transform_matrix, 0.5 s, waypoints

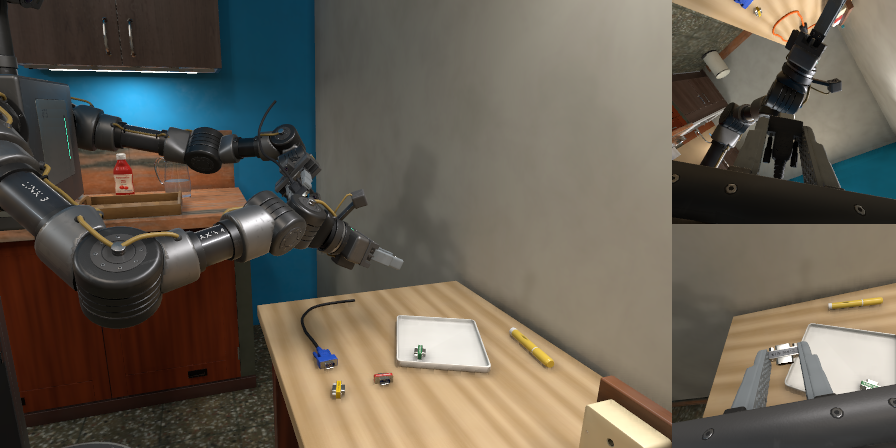R 756 -331 152, 89 10 -45, 9 -100 -4, 30. L 619 -150 263, -17 -97 -17, 66 -24 72, 33. Camera 407 -1095 440, 29 92 -25, 96 -30 0
right matrix: 0.455 0.089 0.886 0.756 0.008 -0.995 0.096 -0.331 0.891 -0.036 -0.453 0.152; gripper: 0.030
left matrix: 0.736 0.656 -0.171 0.619 -0.014 -0.237 -0.971 -0.150 -0.677 0.717 -0.166 0.263; gripper: 0.033

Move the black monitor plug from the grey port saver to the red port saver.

right matrix: 0.609 -0.475 0.635 0.809 -0.331 -0.880 -0.341 -0.370 0.720 -0.002 -0.694 0.076; gripper: 0.000
left matrix: 0.736 0.655 -0.171 0.619 -0.014 -0.237 -0.971 -0.149 -0.677 0.717 -0.165 0.263; gripper: 0.000
